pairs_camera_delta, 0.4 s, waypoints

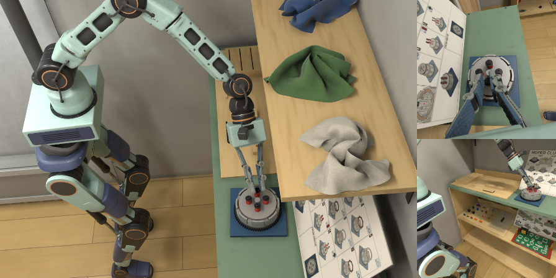R 134 126 1360, 20 96 21, -97 22 -7, 15. Base. Camera 2109, -9 -63 -77

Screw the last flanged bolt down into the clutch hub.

position x=-1 y=-6 z=-7 rotation rx=+3.6 ry=-4.3 rz=-2.8 | base forward=+0 left=+0 turn_left=+0.0
